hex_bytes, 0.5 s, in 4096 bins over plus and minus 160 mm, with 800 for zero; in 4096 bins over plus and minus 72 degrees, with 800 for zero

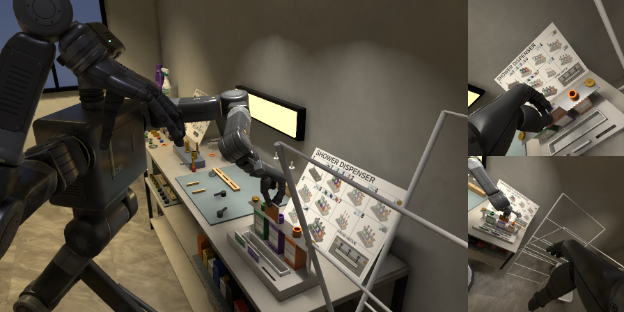R -158 188 549, 0 100 0, 97 0 24, 96, tips 15 -12 123, 21 106 124, 4 106 125, -13 107 122, -28 104 102. L 101 511 901, 2 100 3, -91 3 -40, 0, tips 15 -39 125, 23 -55 125, 6 -53 125, -10 -43 56, -22 -42 51. Base. Camera 736, -1 37 93, 100 2 0

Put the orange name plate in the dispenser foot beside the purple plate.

8007FB800800800800000800800800800800800800800800800800800800800800B61A4EB427FD7FD7B0FE8800800800800800800800800800800800800800800800800800800
